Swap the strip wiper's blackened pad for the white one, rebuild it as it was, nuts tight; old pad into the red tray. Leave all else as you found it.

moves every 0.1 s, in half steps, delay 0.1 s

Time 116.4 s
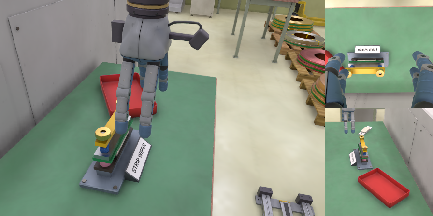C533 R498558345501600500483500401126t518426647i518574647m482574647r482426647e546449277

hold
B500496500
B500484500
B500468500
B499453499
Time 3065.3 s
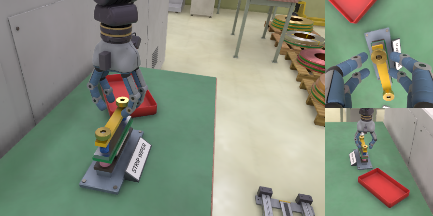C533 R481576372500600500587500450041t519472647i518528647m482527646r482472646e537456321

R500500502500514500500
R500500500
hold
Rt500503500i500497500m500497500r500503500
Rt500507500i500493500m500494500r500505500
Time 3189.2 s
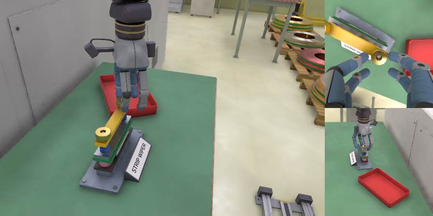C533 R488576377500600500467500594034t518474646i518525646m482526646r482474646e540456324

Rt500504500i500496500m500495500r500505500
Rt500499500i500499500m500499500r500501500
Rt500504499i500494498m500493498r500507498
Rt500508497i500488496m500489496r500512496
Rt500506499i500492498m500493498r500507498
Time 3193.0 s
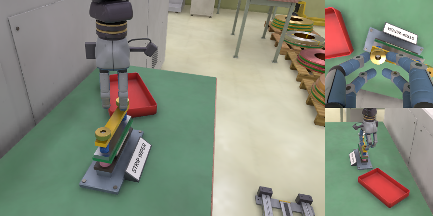C533 R479576375500600500509500400030t519476647i518522647m482514645r482487645e535458323

R506500515500616500500t500496500i500504500m500511501r500489501
R510502515500616498500t500501500m500507501r500493501
R514502513498616498500r500496501
R515502510498616500500m500502501
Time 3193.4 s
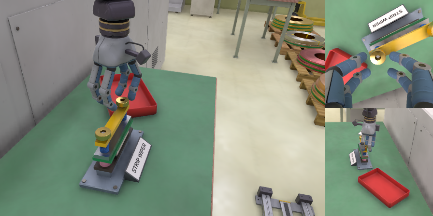C533 R480576379500600500427500431041t519471647i518528647m482526646r482474646e536458326

R515498506500616500500
R517500504500616500500
R518500500500616500500
R518500496498616500500
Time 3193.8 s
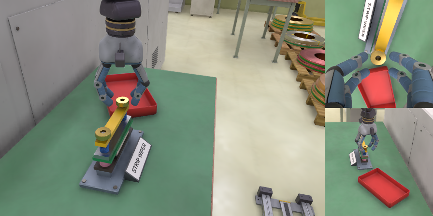C533 R484576380500600500400500506040t519472647i518528647m482528647r482472647e538457325

R515500492498616500500
R513500490498616500500
R511500487500616500500
R508500485500616498500
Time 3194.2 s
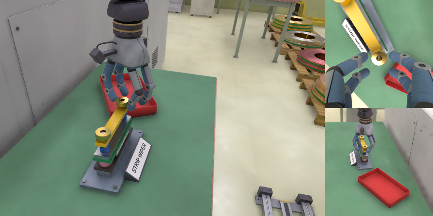C533 R487576379499600500436500577040t519472647i518528647m482528647r482472647e540456324

R506502483498616498500
R502500484498616500500
R500500482500616500500
R496500482500616500500
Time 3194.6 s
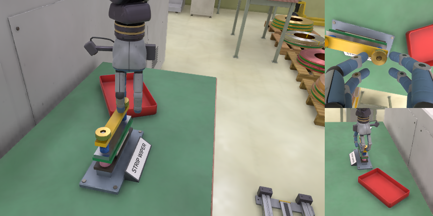C533 R488576375500600500511500599040t519472647i518528647m482528647r482472647e540455322

R492500485498616500500
R488500487498616500500
R487500489498616500500
R485500492500616500500
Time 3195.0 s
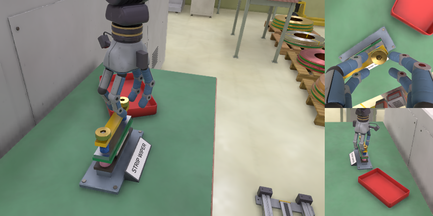C533 R486576372500600500580500560040t519472647i518528647m482528647r482472647e539455321

R483500496500616500500
R482500498498616498500
R482500502498616500500
R484500504498608500500
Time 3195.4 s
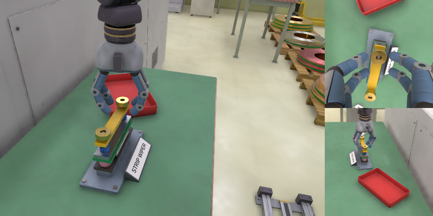C533 R482576371500600500599500483040t519472647i518528647m482528647r482472647e538456321

R490500503500570500500
R496502502500530500500
R500500500
hold
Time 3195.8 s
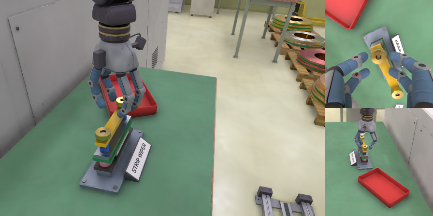C533 R481576372500600500583501445040t519472647i518528647m482528647r482472647e537456321

Rt500502500i500498500m500498500r500502500
Rt500505500i500495500m500495500r500505500
Rm500495500
Rt500505500i500495500m500495500r500505500
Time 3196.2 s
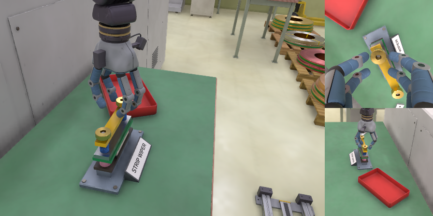C533 R481576372499600500583501445032t519476647i518525647m482524647r482476647e537456321

Rt500505500i500495500m500495500r500505500
Ri500495500m500495500r500505500
Rt500503499i500496499m500496499r500504499
Rt500507497i500490496m500491496r500509496
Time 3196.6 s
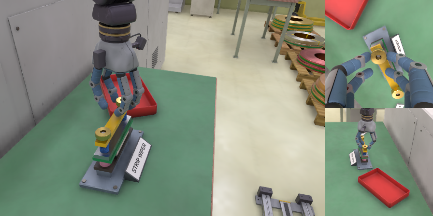C533 R481576372499600500583501445027t519479647i518522647m482519647r482481647e537456321

Rt500511495i500484494m500486494r500514494
hold
R500500500500498500500t500513496i500484494m500491497r500509497
R502500500500490500500m500496499
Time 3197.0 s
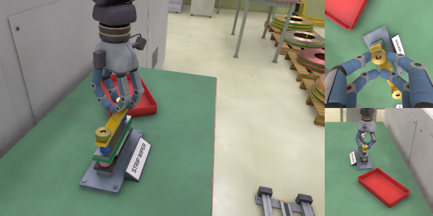C533 R481576372499600500584501445024t519480646i518520646m482507641r482493641e537456322

R502500498500478500500
R506500497500460500500i500483494
R510500497500440500500
R514500496502414500500t499510496i500485495m500499500r500501500
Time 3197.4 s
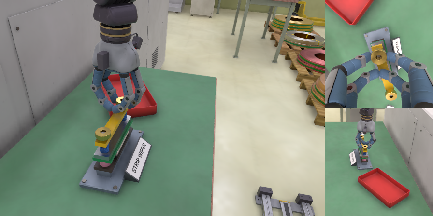C533 R482576372500600500595500469024t520480646i518520646m482507642r482494642e537456321

R516500498502394500500t499509497i500486496m500500501r500500501
R516498502502384500500i500487496m500501501r500499501
R517498506500382500500t499508498i500489497m500502501r500497501
R515498508500380500500
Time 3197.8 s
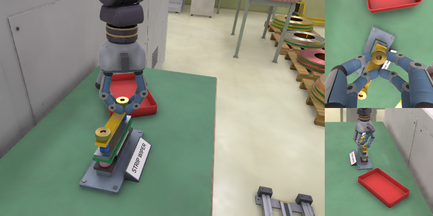C533 R485576372500600500590500543025t519480647i518521647m482508643r482492643e539455321

R514500513502380500500r500498500
R510500515502380500500t499506498i500489497m500502501
R508500515500380500500t499505498i500491497m500503501r500498501
R504500516500382500500i500492497m500504501r500497501
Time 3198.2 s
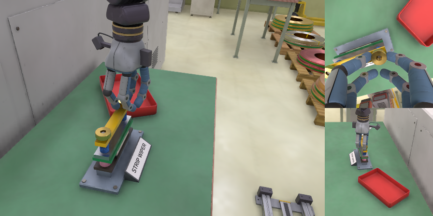C533 R487576374500600500538500592025t519480647i518521647m482510643r482490643e540455322

R500500518500382502500t500504499i500493498m500504501r500496502
R498500518502382500500i500492498m500502501r500498501
R496500517502380500500m500502501r500498501
R489500513502380500500i500493498
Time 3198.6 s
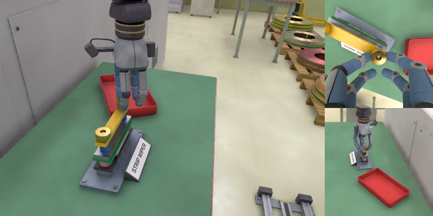C533 R487576378500600500449500586025t519480647i518521647m482513645r482487645e539456324

R487500514500382500500
R485500508500382500500i500494498m500501500r500499500
R483500506500382500500
R482500502502380500500t499505498i500493498m500499500r500500499
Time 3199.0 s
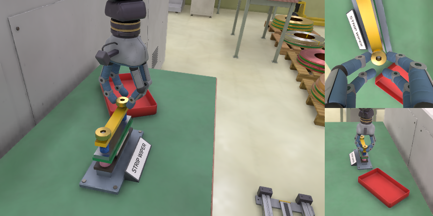C533 R485576380500600500405500531025t519480647i518521647m482514645r482486645e538457325

R482500500502380502500t499504498i500494498m500501500r500499500
R482498498502382502500t499506498i500494499m500499500r500501500
R483500492500382500500t500506498
R485500490500382500500t500507498i500492498m500498499r500502500
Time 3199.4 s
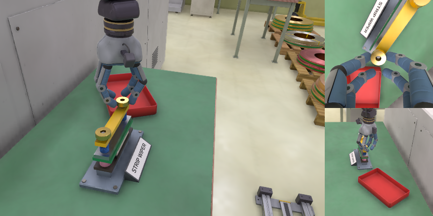C533 R481576380500600500413500451025t519479647i518520646m482514645r482486645e536458326

R488500485500382500500t500509497i500491497m500496498r500504499
R490500485502382502500t500507498i500493498m500499500r500501500
R492500483502382502500t499508497i500492497m500499499r500501499
R498500482502382500500t499506498i500494498m500502501r500498500
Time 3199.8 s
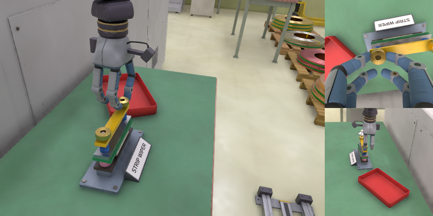C533 R479576377500600500477500403025t519479647i518520646m482512644r482489644e535458325

R502500482500384500500t499507498i500493498m500501500r500499500
R504500485500404500500t500508498i500491498m500499500r500501500
R505500489500428500500i500491497m500498499
R503500494500460500500t500509497i500489497m500497499r500503499
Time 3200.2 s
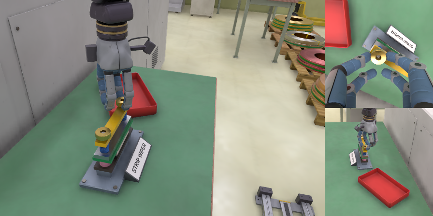C533 R479576374500600500548500412025t519479647i518520647m482512644r482488644e536457323

Ri500490497
Rt499508497i500491497m500499500r500501500
hold
Rt499506498i500493498
R498500500500506500500t500502500i500497500
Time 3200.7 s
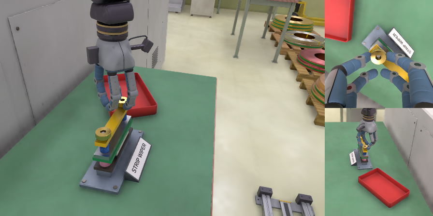C533 R480576373500600500558500418025t519479647i518520646m482510644r482490644e536457322

R498498500500514500500t501500500i500501500
R498500502500528500500t500499500m500501500r500499500
R497500506500544500500i500501500m500502500r500498500
R497500512500574500500t500500499i500501500
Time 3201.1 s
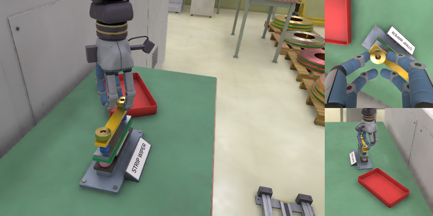C533 R479576374500600500542500409028t519477647i518521647m482511644r482490644e536457323

R498500516500600500500t500498500i500503500m500504500r500496500
R500500516498614500500t500493499i500507499m500511501r500489501
R502500516498616500500t500493500i500507500m500513502r500486502
R506500517500616500500t500497500i500504500m500512502r500488502
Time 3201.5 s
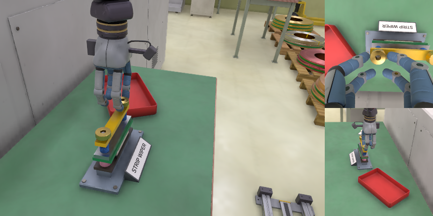C533 R479576377500600500479500402036t519473647i518525646m482517644r482483644e535458324

R510502515500616498500m500508502r500492502
R514500513498618500500t499501500
R515500510498618500500r500497501
R517500506500616500500
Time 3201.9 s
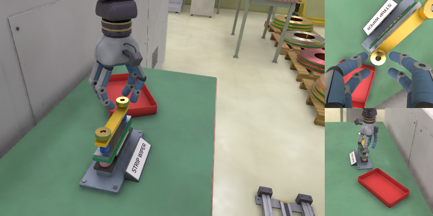C533 R482576380500600500409500458040t518472647i518528647m482527646r482473647e536458326

R516502502500616498500m500501500r500499500
R518500500498616500500
R516500498498618500500
R515500494500618500500
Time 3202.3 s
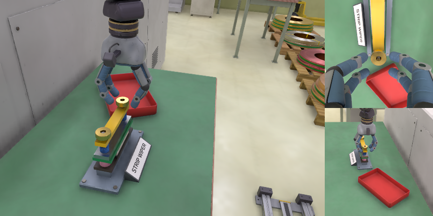C533 R485576380500600500407500537040t518472647i518528647m482528646r482472647e538457325

R513500488500616500500
R513498486500616500500
R508500485498610500500
R505502489498572500500
